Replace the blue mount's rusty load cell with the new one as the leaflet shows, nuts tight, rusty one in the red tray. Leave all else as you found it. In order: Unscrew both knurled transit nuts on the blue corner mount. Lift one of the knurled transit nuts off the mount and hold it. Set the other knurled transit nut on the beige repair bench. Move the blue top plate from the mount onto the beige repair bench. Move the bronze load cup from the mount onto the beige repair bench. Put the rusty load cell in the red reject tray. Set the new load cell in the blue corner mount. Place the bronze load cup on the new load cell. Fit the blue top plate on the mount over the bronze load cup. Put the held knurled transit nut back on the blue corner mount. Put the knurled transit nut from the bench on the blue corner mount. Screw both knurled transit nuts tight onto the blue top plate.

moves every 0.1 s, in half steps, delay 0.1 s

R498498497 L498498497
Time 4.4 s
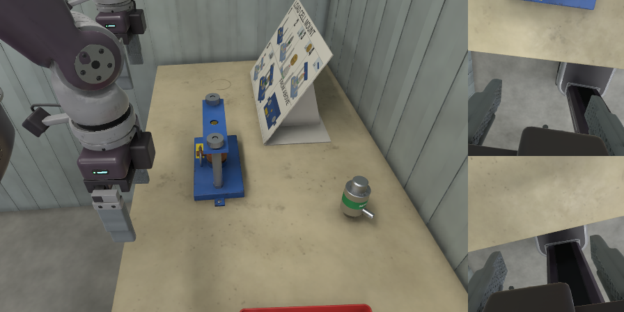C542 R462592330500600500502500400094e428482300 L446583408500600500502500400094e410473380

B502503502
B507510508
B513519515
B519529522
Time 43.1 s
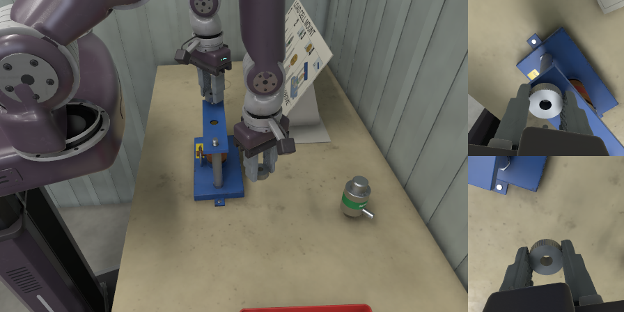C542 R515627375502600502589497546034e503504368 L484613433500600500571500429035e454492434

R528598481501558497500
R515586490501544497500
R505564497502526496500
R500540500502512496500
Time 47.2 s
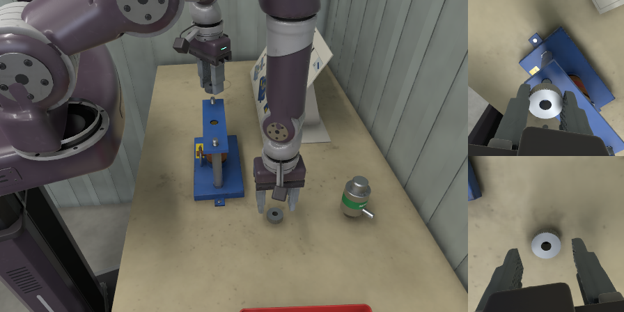C542 R521640371501600501600499509056e509512368 L485606434500600500569500428035e453488436

R492392503e441408491 L539548577502508499500e540552546
R489390512 L543558579501508497500
R474406529e420428513 L538570576501508497500
R463418549492500503500e410442526 L538572571502508496500
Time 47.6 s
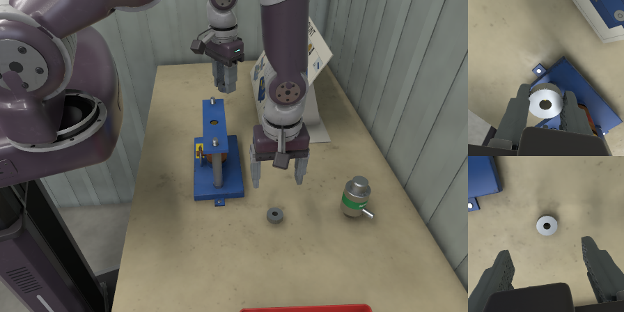C542 R519618373502600504600498509076e499492367 L494617450499600499565500424035e463500447

R443448566 L529584562502508499500
R438468580e423484558 L526586550502508499500
R432486586e423502561 L518596534501508497500
R430494587 L508594519501508497500
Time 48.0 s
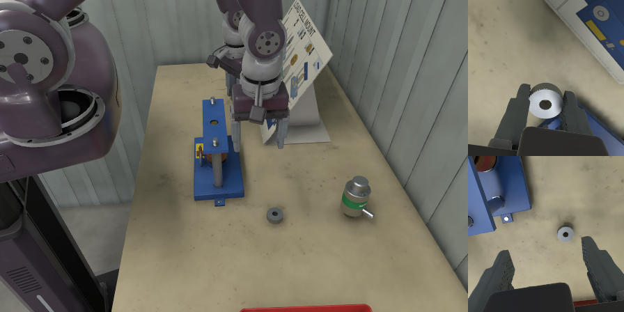C542 R509609386501600504600498508076e491485374 L500633461499600499561500420035e469514453

R432490586e427504560 L503568508
R433496583490496499500 L501548502503502498500
R435510579e429526552 L497528499502502499500
R447522571e441538549 L502510499e509512503
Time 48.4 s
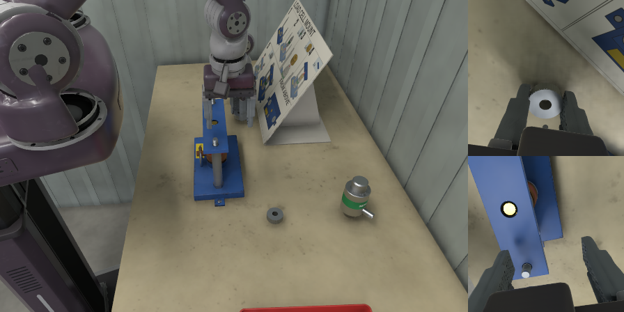C542 R492609406499600504600500506076e478485391 L501650464500600500558500418035e472530456

R467542544e464552536 L496508498
R489542519
R498530504e493532514
Re482516495
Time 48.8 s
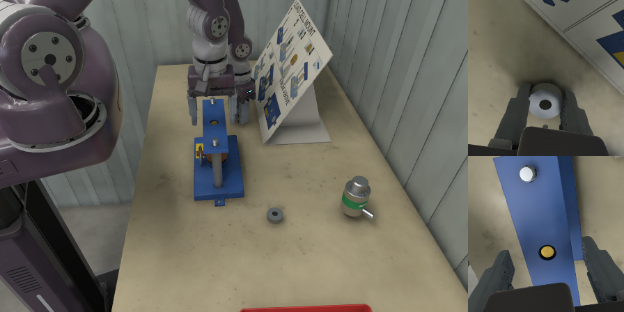C542 R486617414499600502600501507076e477493399 L501651464500600500557500418035e473530456

Re480510487
Re482504491
Re484508494
R502498499493500497460e484508494
